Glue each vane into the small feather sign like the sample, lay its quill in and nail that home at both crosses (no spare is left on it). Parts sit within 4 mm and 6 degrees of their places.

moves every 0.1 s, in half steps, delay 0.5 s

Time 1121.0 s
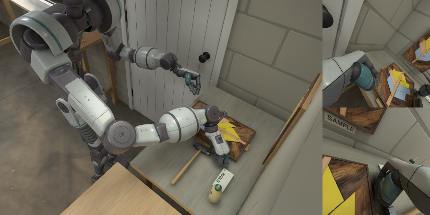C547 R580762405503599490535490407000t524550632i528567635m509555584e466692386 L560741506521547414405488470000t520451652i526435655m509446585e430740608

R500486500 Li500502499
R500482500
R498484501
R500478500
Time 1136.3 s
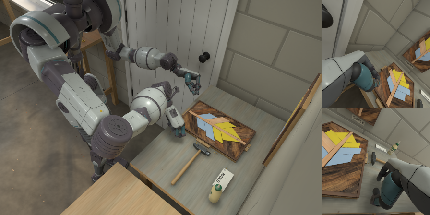C547 R528756442501600497551497414014t524534633i525583636m509554593e464668370 L560741506521547414405488470000t520453652i527438654m509446586e430739608

R482498497502472501500 Li500497500
R484498494502472499500e476476474
R482498497502472501500
R482496497502474501500
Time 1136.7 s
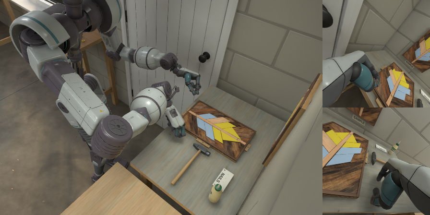C547 R527756442501600498556498417014t524534633i525583636m509554593e462666367 L560741506521547414405488470000t520453652i527437655m509446586e430740608

R485498498502468501500
R491500498502438501500e457456461
R498500499502408499500e446432451
R499498498504396499500
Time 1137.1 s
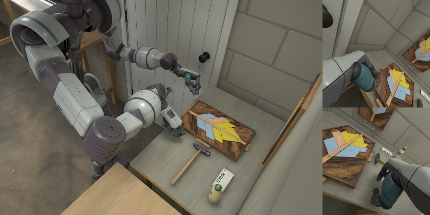C547 R524755441501600499572499431014t524534633i525583636m509554593e457661362 L560741506521547414405488470000t520453652i527438655m509446586e430740608

R498500499504398501500e458424464
R499498498504432499500
hold
hold
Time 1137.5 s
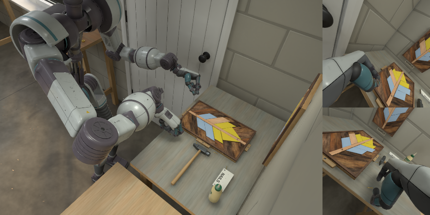C547 R522755441499600499593500462014t524534633i525583636m509554593e450652354 L560741506521547414405488470000t520453652i527438655m509446586e430739608

R502498499
hold
hold
Re498506499
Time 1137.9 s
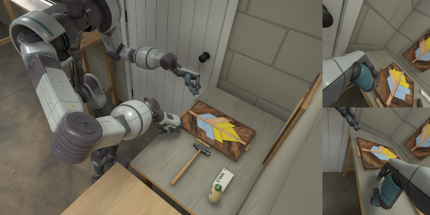C547 R521755441500600499598500520014t524534633i525583636m509554593e444642350 L560741506521547414405488470000t520453652i527438655m509446586e430740608

Re486526494
Re472544490
Re467552489
R500500500500498500500e466552491
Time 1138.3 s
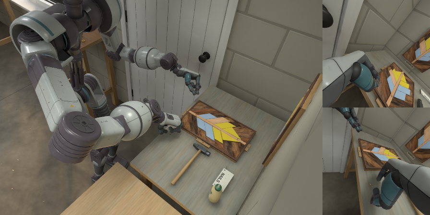C547 R521754441500600500598500520014t524534633i525583636m509554593e444642350 L560741506521547414405488470000t520453652i527438655m509446586e430740608

Re467554493
Re467552495
Re468554497
Re468552499
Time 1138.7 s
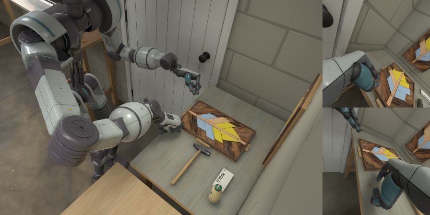C547 R522754441500600500598500520014t524534633i525583636m509554593e439649348 L560741506521547414405488470000t520453652i527438655m509446586e430740608

Re469550501
Re470552503
Re470552505
Re471552507
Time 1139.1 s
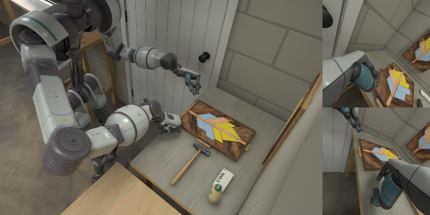C547 R521755441499600500598501521014t524534633i525583636m509554593e433660347 L560741506521547414405488470000t520453652i527438655m509446586e430740608

Re471552509
Re472552510
Re472550512
Re473550514
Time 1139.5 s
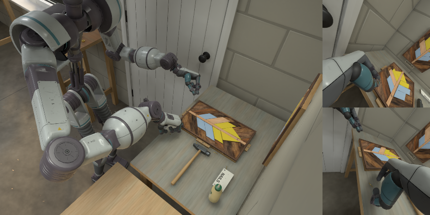C547 R521755441499600500598501521014t524534633i525583636m509554593e426671347 L560741506521547414405488470000t520453652i527438655m509446586e430740608

Re474550516
Re474552518
R501500502e475552520
Re475552522
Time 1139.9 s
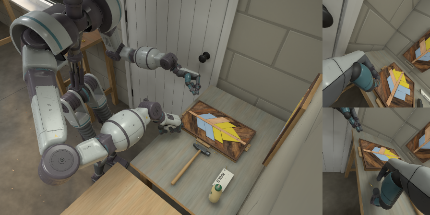C547 R521755441499600500598501521014t524534633i525583636m509554593e420682349 L560741506521547414405488470000t520453652i527438655m509446586e430740608

Re476550524
Re476550526
Re477548528
R500500500499476498500e485516506
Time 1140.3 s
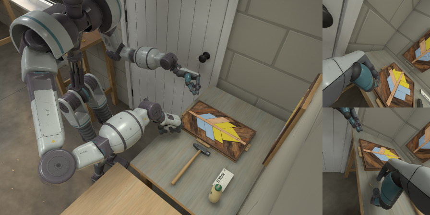C547 R521755441499600500598501521014t524534633i525583636m509554593e415693353 L560741506521547414405488470000t520453652i527438655m509446586e430739608

R500500500499444498500
R501500498500426500500
R503498497502422499500
R503500497502422501500
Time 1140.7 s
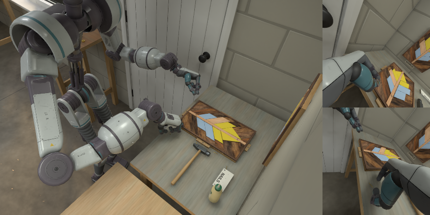C547 R521755441499600500598501521014t524534633i525583636m509554593e410703358 L560741506521547414405488470000t520453652i527438655m509446586e430739608

R501500498502424501500
R502498499502424501500
R500498500501422502500
R500500500501414502500
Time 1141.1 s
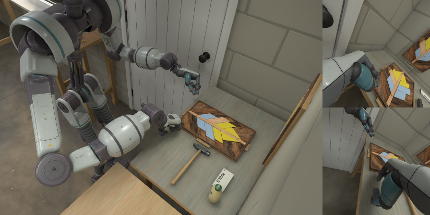C547 R521755441500600499581500558014t524534633i525583636m509554593e413695353 L560741506521547414405488470000t520453652i527438655m509446586e430740608

R502500499501406502500
R502500501501400502500
R502500501499396502500e602484549
R502500499499394502500
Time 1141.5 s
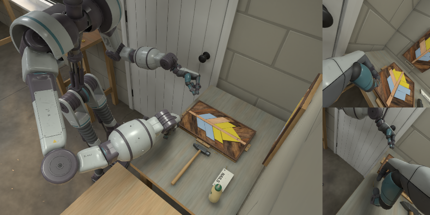C547 R521755441501600500537500593014t524534633i525583636m509554593e424689354 L560741506521547414405488470000t520453652i527438655m509446586e430740608

R502498499498394501500
R501504502499412504500t500503500i501496500e581478549
R500508506500444508500t500504500i501495500
R502514508501466510500t500504500
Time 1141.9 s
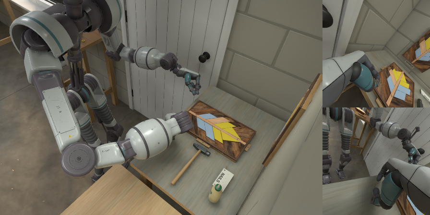C547 R521755441501600501469500595014t524534633i525583636m509554593e441688362 L560741506521547414405488470000t520453652i527438655m509446586e430740608

R500518508501476510500
R502514508500480508500t500498499i500499499
R502510508502484506500t500500499i500497499m500500498
R502508506501488504500i500499500m500501500
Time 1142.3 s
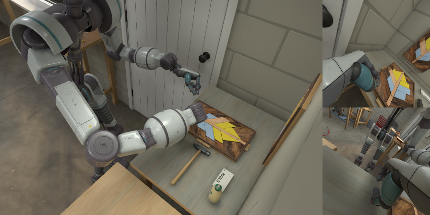C547 R522755442500600502416499554011t524535633i526581636m509554593e457685372 L560741506521547414405488470000t520453652i527438655m509446586e430740608

Rt500499500i500499500
Rt500501500i500501500
hold
R498500501
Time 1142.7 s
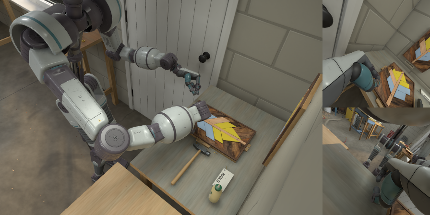C547 R521759443492600503408492538008t524537633i526578635m509554593e462686378 L560741506521547414405488470000t520453652i527438655m509446586e430740608

R500504500
R502508499
R501512498
R499512498
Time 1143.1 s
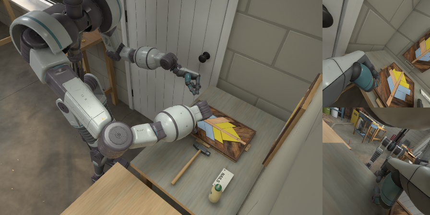C547 R521759444491600503407491535008t524538633i526577635m509555592e463686379 L560741506521547414405488470000t520453652i527438655m509446586e430740608

R500510500
hold
hold
Rt500501501
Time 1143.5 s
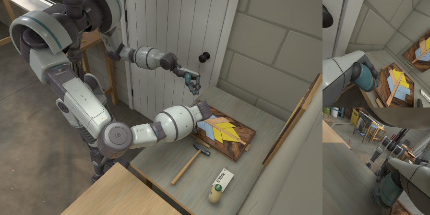C547 R522760444491600503407491535007t524538633i526577635m509555593e463687379 L560741506521547414405488470000t520453652i527438655m509446586e430740608

hold
R500502500
R500506500
R500508500
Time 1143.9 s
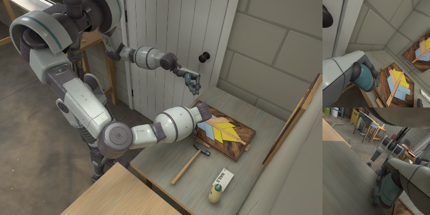C547 R522762444491600503407491535006t524539633i526577635m509555593e463687380 L560741506521547414405488470000t520453652i527438655m509446586e430740608

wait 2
Ri500499500
Rt500503501i501495500
hold
Rt500503501i501495500
Rt500502501i500495500
Rt500502501i500495500
Rt500503501i500495500
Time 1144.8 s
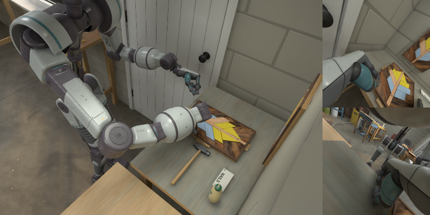C547 R522762444492600503407491535004t524541632i527575635m509555593e463687380 L560741506521547414405488470000t520453652i527438655m509446586e430739608

Rt500503501
Rt500503501
Rt500503500
Rt500504500
